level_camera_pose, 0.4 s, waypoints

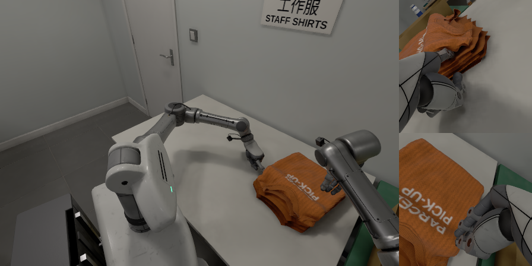R 441 594 419, -29 94 -17, 80 34 49, 0, tips 17 43 134, 25 54 135, 6 54 134, -11 55 131. L 262 784 678, 5 99 -9, -55 10 83, 0, tips 27 -86 102, 29 -156 104, 6 -43 72, -11 -40 63. Base. Camera 792, -1 63 78, 100 2 0
R610649355471594483580534549000t500500500i500500500m500500500r500500500 L566696419505599491445510583000t500500500i500500500m500500500r500500500 B500500500

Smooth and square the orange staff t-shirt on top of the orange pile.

Rt499501499i500498500 L565696419505599491445510583000m500500499
